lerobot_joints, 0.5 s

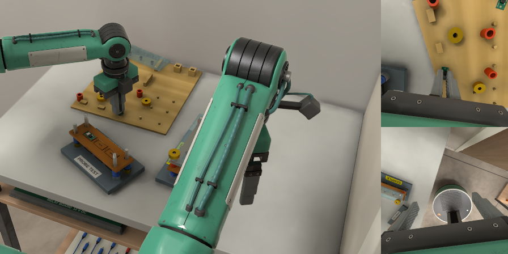R joints 49 5 -50 89 43 -115 58, 578 11 301, 0 0 -100, 0 -100 0, 110. L joints -10 27 12 94 28 -89 119, 392 502 31, 0 0 -100, 80 61 0, 8. Torso joints 856. Base. Camera 384 -531 917, 14 72 -68, 99 -15 5
{"right_j1.pos": 49.3, "right_j2.pos": 5.2, "right_j3.pos": -50.2, "right_j4.pos": 89.1, "right_j5.pos": 43.3, "right_j6.pos": -115.4, "right_j7.pos": 57.7, "right_grip.pos": 100, "left_j1.pos": -10.4, "left_j2.pos": 27.2, "left_j3.pos": 11.8, "left_j4.pos": 94.4, "left_j5.pos": 28.3, "left_j6.pos": -88.9, "left_j7.pos": 118.9, "left_grip.pos": 7, "t1.pos": 856.2, "forward.pos": 0.0, "left.pos": 0.0, "turn_left.pos": 0.0}

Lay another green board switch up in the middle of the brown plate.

{"right_j1.pos": 49.2, "right_j2.pos": 5.2, "right_j3.pos": -50.2, "right_j4.pos": 89.1, "right_j5.pos": 43.3, "right_j6.pos": -115.4, "right_j7.pos": 57.7, "right_grip.pos": 100, "left_j1.pos": -13.0, "left_j2.pos": 32.5, "left_j3.pos": 7.7, "left_j4.pos": 101.1, "left_j5.pos": 33.2, "left_j6.pos": -90.4, "left_j7.pos": 107.2, "left_grip.pos": 6, "t1.pos": 856.6, "forward.pos": 0.0, "left.pos": 0.0, "turn_left.pos": 0.0}
